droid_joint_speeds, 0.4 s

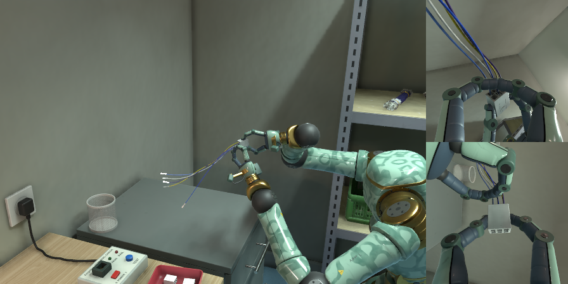R joints 103 12 -54 114 17 -103 49, 497 21 310, 98 10 -17, 15 17 97, 14, tips 0 -11 95, 0 14 95. L joints 68 31 -42 110 -67 -17 -52, 524 41 307, 55 -48 68, -45 52 73, 0, tips 0 4 84, 0 -3 85. Torso joints 131. Camera 379 1049 689, 19 -92 -34, -98 -20 1

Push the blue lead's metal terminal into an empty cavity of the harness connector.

[0.00, 0.00, 0.00, 0.00, 0.00, 0.00, 0.00, 1.00, 0.000, 0.000, 0.000, 0.000, 0.000, 0.000, -0.06, 0.04, 0.00, 0.07, 0.12, -0.03, 0.04, 0.99, 0.000, 0.019, 0.008, 0.000, -0.025, 0.016, 0.000]
